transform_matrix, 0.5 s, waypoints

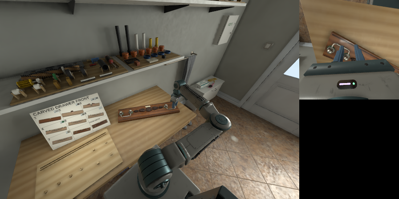R 304 -494 131, 0 0 -100, -9 100 0, 32. Base. Camera -15 94 767, 55 -50 -67, -67 -74 0
matrix: -0.996 -0.087 0.001 0.304 -0.087 0.996 -0.002 -0.494 -0.001 -0.002 -1.000 0.131; gripper: 0.032
base: 0.000 0.000 0.000

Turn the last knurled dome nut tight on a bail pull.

matrix: -0.996 -0.088 -0.001 0.294 -0.088 0.996 0.006 -0.478 0.001 0.006 -1.000 0.131
